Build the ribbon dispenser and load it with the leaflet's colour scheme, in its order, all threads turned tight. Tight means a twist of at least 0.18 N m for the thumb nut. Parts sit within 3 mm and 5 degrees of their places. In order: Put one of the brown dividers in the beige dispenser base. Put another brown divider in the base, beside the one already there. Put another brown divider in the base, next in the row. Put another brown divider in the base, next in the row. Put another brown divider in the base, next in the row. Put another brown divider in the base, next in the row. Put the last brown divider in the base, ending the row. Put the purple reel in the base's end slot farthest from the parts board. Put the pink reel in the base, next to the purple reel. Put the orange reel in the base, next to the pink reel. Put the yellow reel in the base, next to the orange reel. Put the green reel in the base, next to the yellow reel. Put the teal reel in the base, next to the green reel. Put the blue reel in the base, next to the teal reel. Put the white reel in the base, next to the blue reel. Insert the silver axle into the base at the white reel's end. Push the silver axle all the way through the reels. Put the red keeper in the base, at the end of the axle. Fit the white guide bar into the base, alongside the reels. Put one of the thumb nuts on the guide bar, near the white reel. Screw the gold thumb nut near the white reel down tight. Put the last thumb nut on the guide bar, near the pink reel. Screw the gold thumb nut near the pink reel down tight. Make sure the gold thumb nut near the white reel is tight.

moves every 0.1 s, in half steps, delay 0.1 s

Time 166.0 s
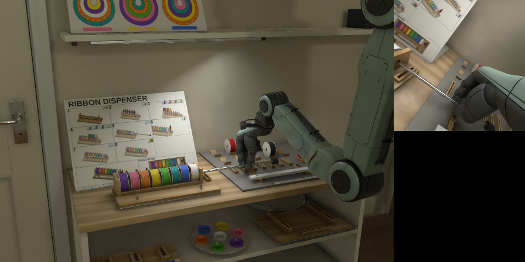C517 R543627572501600500465500594003t519545648i531567650m509567650r487551568e594598473

R493498498
R494496496
R494496496
hold
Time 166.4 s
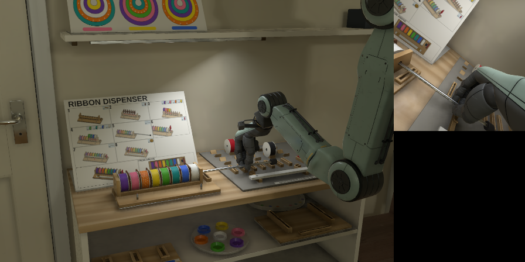C517 R541626571501600500465500594003t519545648i531567650m509567650r487551568e594598473

hold
hold
R484498493
R470498488
R462500485
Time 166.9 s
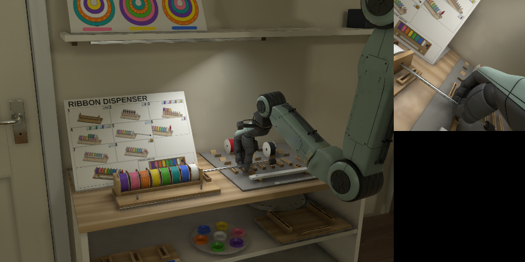C517 R539626570501600500465500594003t519545648i531567650m509567650r487551568e593598473

R457500482
R452498482
R452498482
R454500481
